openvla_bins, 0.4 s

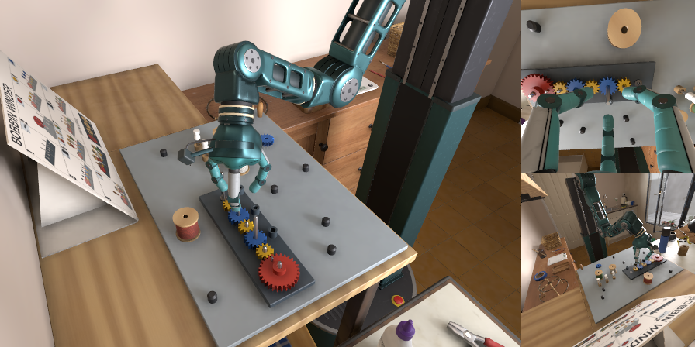R -45 36 732, -2 75 67, 5 -66 75, 51, tips 0 -34 152, 29 17 152, -29 17 152. Base. Camera 1537, 1 -75 -66

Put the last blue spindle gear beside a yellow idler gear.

136 92 144 128 136 134 99 128 126 128 130 130 128 126 130 128 128 128 128
